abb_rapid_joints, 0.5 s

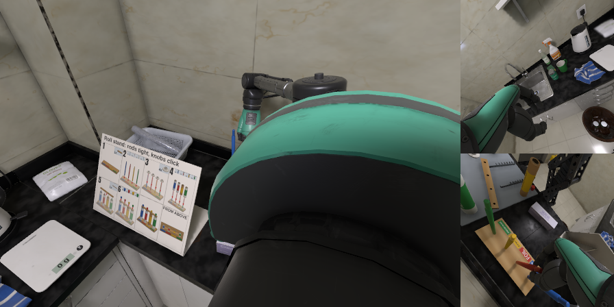R joints 39 80 -50 42 101 -92 -150, 267 -714 1024, 10 -33 -94, -28 90 -34, 4, tips 14 33 124, 16 59 125, 6 44 73, -10 40 65, -21 39 59. L joints 39 87 -20 134 72 -83 53, 386 300 1253, -1 0 -100, -99 -14 1, 30, tips 15 -24 125, 24 -69 126, 6 -69 126, -10 -41 66, -21 -39 59. Torso joints 434. Base. Head -63 38. Camera 40 -77 1506, 35 -70 -62, -89 -45 0
T_ROB_R: MoveAbsJ [38.7,80.1,-49.7,41.9,101.2,-91.8,-149.6], vmax, fine, tool0;
T_ROB_R: g_MoveTo 3.9;
T_ROB_R: Set_thumb [14.5,32.7,124.1];
T_ROB_R: Set_index [15.7,59.1,125.1];
T_ROB_R: Set_middle [6.5,44.1,72.6];
T_ROB_R: Set_ring [-9.5,40.2,64.6];
T_ROB_R: Set_little [-21.4,38.8,58.7];
T_ROB_L: MoveAbsJ [39.1,87.4,-20.0,134.5,72.3,-83.2,53.1], vmax, fine, tool0;
T_ROB_L: g_MoveTo 30.3;
T_ROB_L: Set_thumb [14.7,-24.1,124.6];
T_ROB_L: Set_index [24.2,-69.4,125.9];
T_ROB_L: Set_middle [6.0,-69.3,125.6];
T_ROB_L: Set_ring [-10.3,-40.5,66.4];
T_ROB_L: Set_little [-21.2,-39.3,59.3];
Set_torso [433.7];
Set_base [0.0,0.0,0.0];
Set_head [-63.1,38.2];

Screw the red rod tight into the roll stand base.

T_ROB_R: MoveAbsJ [28.2,85.8,-47.4,46.1,118.1,-75.3,-98.0], vmax, fine, tool0;
T_ROB_R: g_MoveTo 0.3;
T_ROB_R: Set_thumb [16.8,44.1,120.4];
T_ROB_R: Set_index [17.6,48.7,121.5];
T_ROB_R: Set_middle [6.6,44.2,66.7];
T_ROB_R: Set_ring [-9.4,40.2,58.6];
T_ROB_R: Set_little [-19.9,38.8,54.5];
T_ROB_L: MoveAbsJ [39.0,87.9,-20.0,134.6,72.6,-82.8,53.2], vmax, fine, tool0;
T_ROB_L: g_MoveTo 29.8;
T_ROB_L: Set_thumb [14.8,-23.8,124.5];
T_ROB_L: Set_index [24.2,-68.7,125.9];
T_ROB_L: Set_ring [-10.3,-40.6,66.5];
T_ROB_L: Set_little [-21.6,-39.3,58.6];
Set_base [0.1,0.0,0.0];
